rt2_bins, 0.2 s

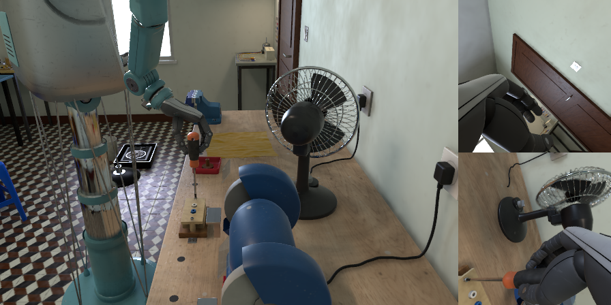R 124 -530 195, -17 -45 -88, 90 -43 5, 22, tips 14 28 124, 21 64 125, 4 67 125. L 380 298 253, 71 25 -65, -64 -13 -75, 31, tips 15 -24 124, 21 -70 126, 4 -70 125. Base. Camera -322 -1303 577, 54 74 -41, 80 -59 -2

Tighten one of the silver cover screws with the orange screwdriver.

0 129 126 128 127 127 59 235 128 128 128 128 128 128 128 128 128 128 128 128 128 128 128 173 128 128 128 128 128 128 128 128 128 128 128 128
